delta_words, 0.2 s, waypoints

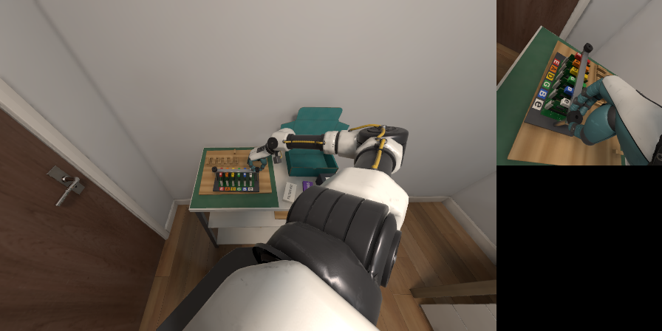R 40 630 517, 0 100 -1, -98 0 18, 16, tips 14 28 124, 24 58 126, 5 59 126, -9 40 60, -21 39 54. Base. Head -47 49. Camera 755, 0 76 65, 100 0 0

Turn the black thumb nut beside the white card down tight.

R right 1 down 1 cw 9 close 15t505525492i497486495m500486493r499501498l500500499 B500500500
